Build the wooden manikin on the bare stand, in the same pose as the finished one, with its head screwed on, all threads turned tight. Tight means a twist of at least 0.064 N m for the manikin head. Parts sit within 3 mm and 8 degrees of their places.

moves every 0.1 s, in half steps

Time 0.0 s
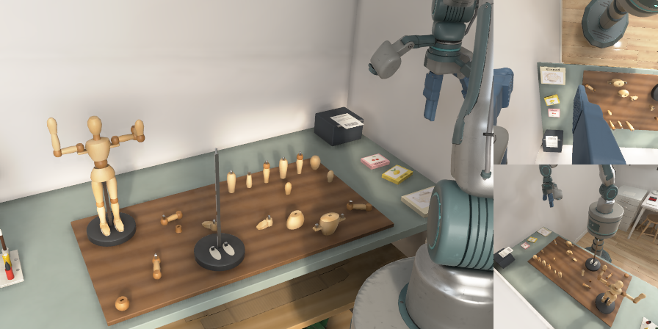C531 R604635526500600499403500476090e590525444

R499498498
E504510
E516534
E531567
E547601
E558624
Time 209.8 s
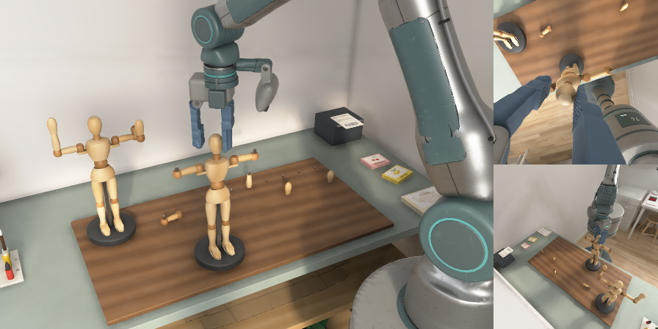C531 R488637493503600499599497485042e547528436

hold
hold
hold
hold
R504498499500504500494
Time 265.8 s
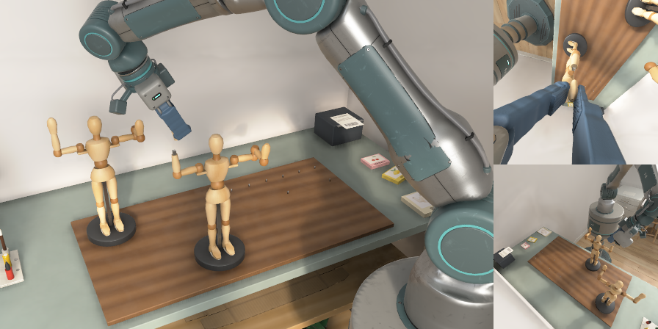C531 R466625488541587526456494589013e522542432

R489510482
R498512490
R503510497
hold
hold
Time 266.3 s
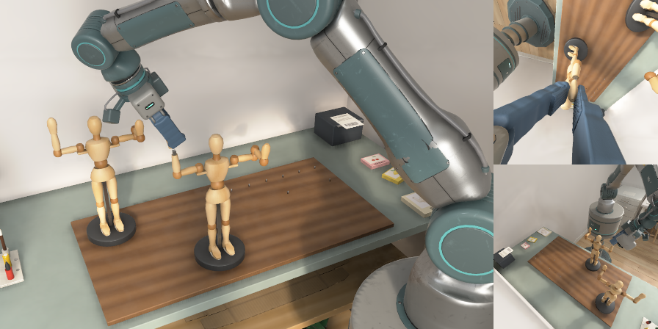C531 R465628486541587526456494590013e520543432

hold
hold
hold
R505496498
hold
hold
R503498499
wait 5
R504500500502502501500
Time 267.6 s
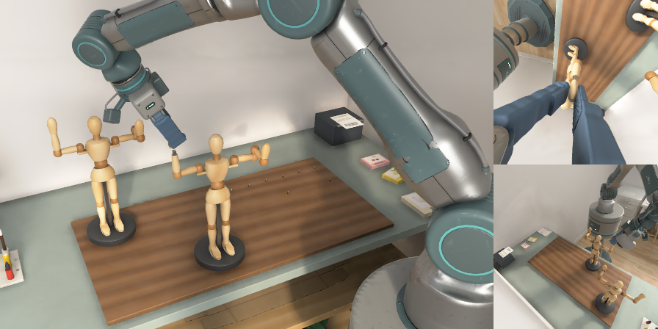C531 R465628486541587526456494590013e520543432

R505504503
R505506502502502501500
R504506500
R503506497
R503504497
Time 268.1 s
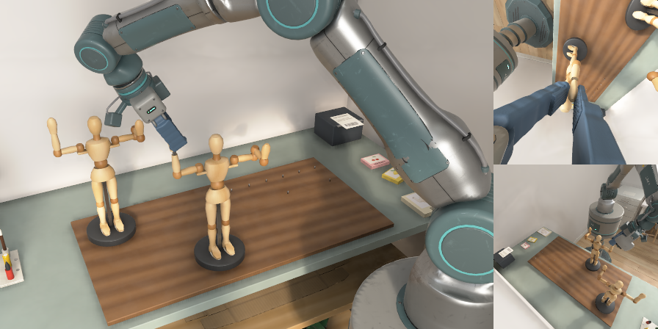C531 R465630487541587526457493590013e520543432

hold
hold
hold
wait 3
R504502500
R504508500
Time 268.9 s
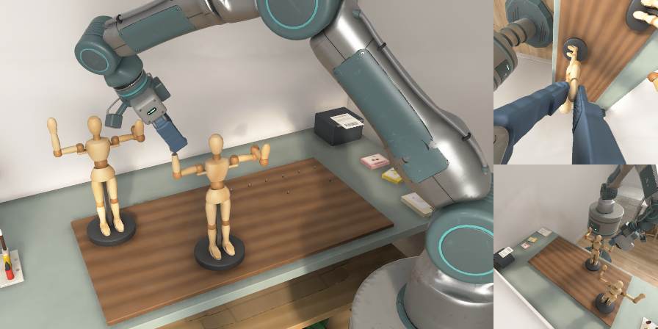C531 R465631487541587526457493590013e520543432

R504508500
R503504499
hold
R503498497
hold
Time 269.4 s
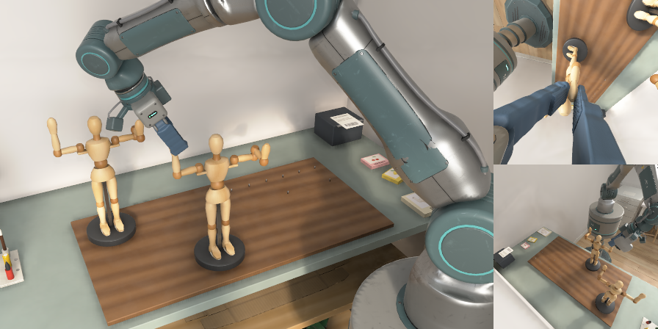C531 R466632487541587526457493590013e520543432

hold
R503498499500500500510
R503498499500500500509
hold
hold
hold
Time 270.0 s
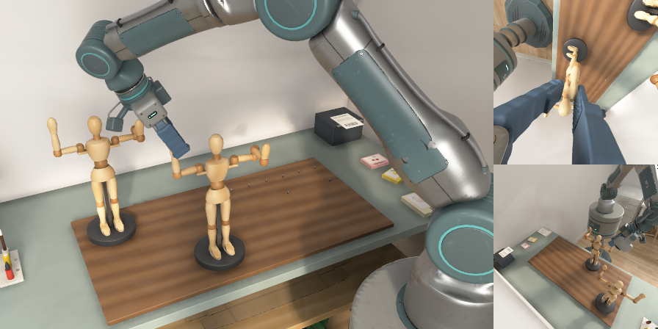C531 R466632487542587526457493590022e520544432

hold
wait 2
R503484499
R502466501
R503440499
R509422495500500500529
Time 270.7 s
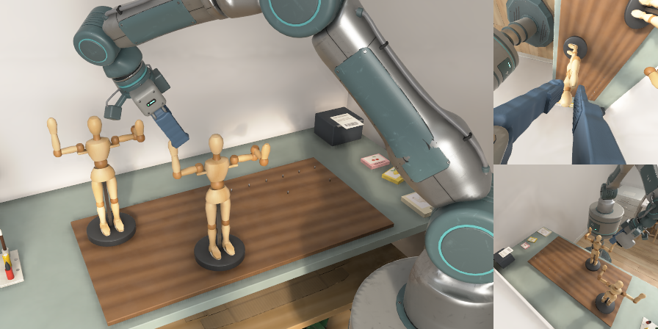C531 R465624487541587526457493590022e521542432

R520410485
R533412475
R536426472
R533442475
R523462484
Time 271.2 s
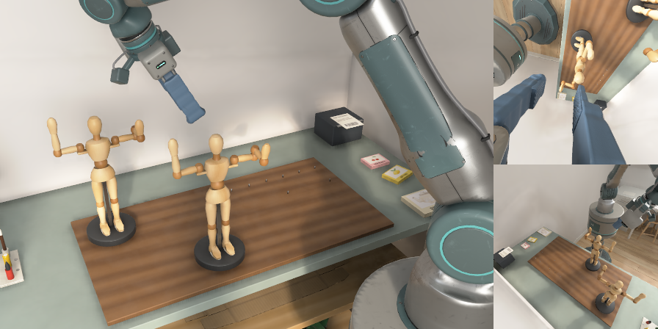C531 R472606482541587526457493590051e530534427

R514476489
R507488494
hold
hold
hold
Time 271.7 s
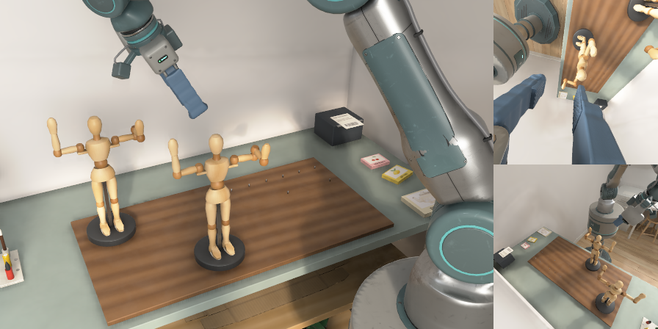C531 R473604481541587526457493590051e532533426

hold
hold
hold
hold
hold
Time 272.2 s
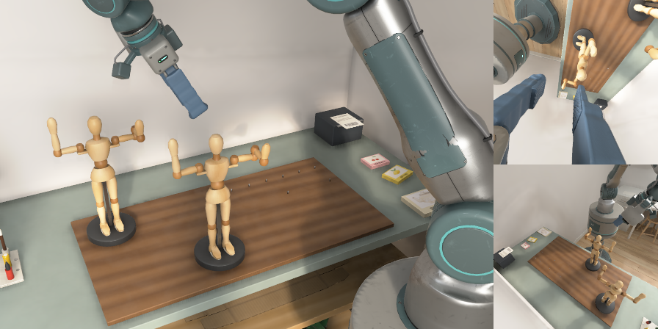C531 R473604481541587526457493590051e532533426

done
